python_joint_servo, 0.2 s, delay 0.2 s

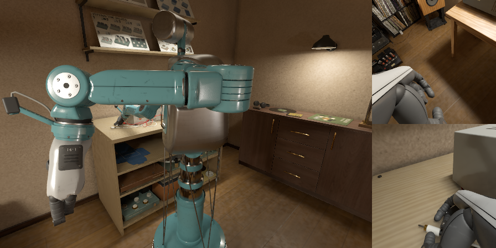R joints 44 -2 66 70 155 44 -124, 543 -571 825, 69 8 -72, -14 -96 -24, 14, tips 17 26 106, 17 67 107, 6 43 73. L joints 100 106 -94 106 -103 84 -56, 336 593 1028, 43 -33 -84, 38 -78 50, 12, tips 17 -28 106, 17 -66 108, 6 -44 74. Torso joints 346. Base. Camera 122 910 1276, -10 -95 -29, -100 10 1
right.servo_j([0.766, -0.035, 1.145, 1.230, 2.701, 0.774, -2.172])
right.gripper.move(0.014)
right.move_thumb(0.017, 0.026, 0.106)
right.move_index(0.017, 0.067, 0.107)
right.move_middle(0.006, 0.043, 0.073)
left.servo_j([1.751, 1.848, -1.647, 1.849, -1.805, 1.461, -0.972])
left.gripper.move(0.012)
left.move_thumb(0.017, -0.028, 0.106)
left.move_index(0.017, -0.066, 0.108)
left.move_middle(0.006, -0.044, 0.074)
torso.move(0.346)
base.move(0.000, 0.000, 0.000)

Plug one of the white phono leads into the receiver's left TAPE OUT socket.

right.servo_j([0.664, -0.056, 0.991, 1.416, 2.711, 0.879, -2.095])
right.gripper.move(0.013)
right.move_thumb(0.017, 0.027, 0.107)
right.move_index(0.017, 0.068, 0.107)
right.move_middle(0.006, 0.043, 0.074)
left.servo_j([1.752, 1.849, -1.645, 1.849, -1.805, 1.463, -0.972])
left.move_thumb(0.017, -0.028, 0.107)
left.move_middle(0.006, -0.044, 0.073)
